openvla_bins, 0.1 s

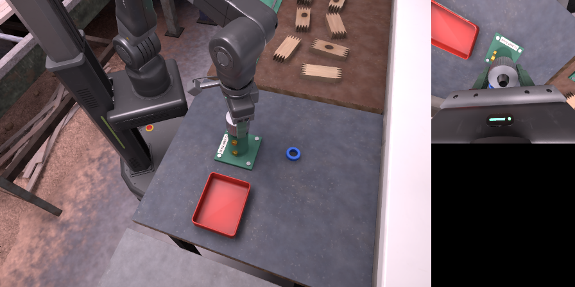R 53 -51 667, 8 53 85, -23 -82 53, 57. Camera 674, -9 -53 -85

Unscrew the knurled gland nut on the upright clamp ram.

128 128 128 124 106 92 106
